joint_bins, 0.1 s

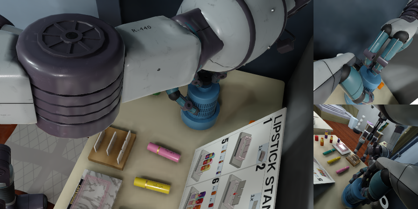R joints 95 6 -98 43 118 -104 -134, 753 -3 168, 0 1 -100, -99 16 0, 19, tips 21 39 153, 34 78 154, 8 79 154. L joints 28 13 -37 102 -29 -60 122, 745 -1 93, 68 -50 -53, -60 -80 -1, 73, tips 22 -12 153, 33 -105 155, 9 -105 155. Torso joints 540. Base. Camera 565 -497 785, 8 57 -82, 99 -13 0

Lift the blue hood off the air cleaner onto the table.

128 128 128 128 128 128 128 9 128 125 129 128 130 129 128 130 129 128 128 128 128 128 128 128 125 128 128 128 128 128 128 128 128 128 128 128 128 128
